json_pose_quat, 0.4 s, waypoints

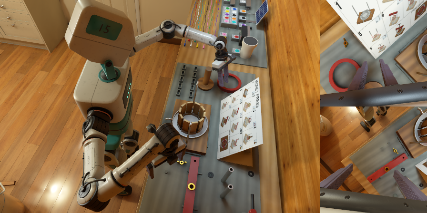R 360 -360 319, 0 0 -100, 79 61 0, 128. L 674 256 172, 27 -24 -93, -66 -75 1, 38. Base. Camera 365 -685 1178, -5 58 -81, 100 9 0
{"right": {"position": [0.360, -0.360, 0.319], "rotation": [0.001, 0.441, 0.897, -0.001], "gripper": 0.128}, "left": {"position": [0.674, 0.256, 0.172], "rotation": [0.067, 0.920, -0.346, 0.171], "gripper": 0.038}, "base": [0.000, 0.000, 0.000]}

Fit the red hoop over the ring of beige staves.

{"left": {"position": [0.727, 0.324, 0.097], "rotation": [0.045, 0.951, -0.186, 0.243]}}
